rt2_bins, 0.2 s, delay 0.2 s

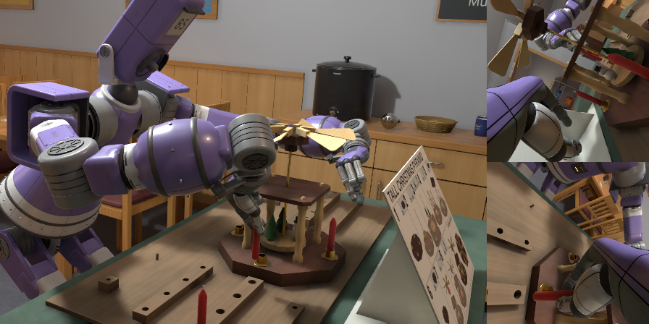R 560 -162 141, 30 38 -88, -84 55 -5, 2, tips 15 35 125, 16 59 126, 7 44 67, -10 41 59. L 672 147 135, 47 -46 -75, 17 88 -44, 13, tips 15 -27 124, 15 -66 126, 6 -44 74, -10 -40 66. Base. Camera 912 -962 485, -42 87 -25, 89 45 6

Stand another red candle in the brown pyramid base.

0 126 139 122 131 129 144 254 128 128 128 128 128 128 128 128 128 128 128 128 128 128 128 128 128 128 222 128 128 128 128 128 128 128 128 128 128 128 128 128 128 128
